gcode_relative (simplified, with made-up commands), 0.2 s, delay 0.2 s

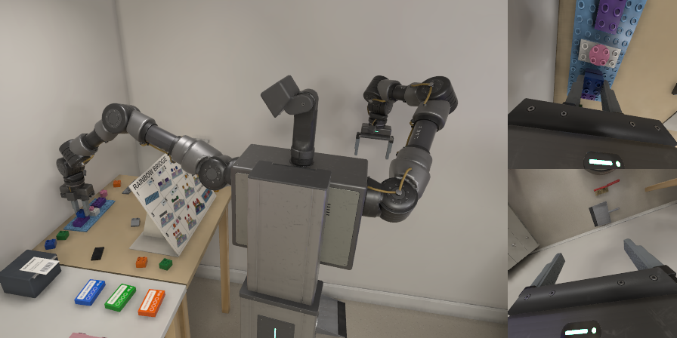R 563 -205 248, 0 0 -100, 0 100 0, 110. L 80 852 45, 0 0 -100, 16 -99 0, 31. Base. Camera -839 -133 833, 85 26 -45, 30 -95 1

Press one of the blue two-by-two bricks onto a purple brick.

T2 G91 G1 X-0.5 Y0.3 Z0.1 A0.0 B0.0 C0.0 S0.0
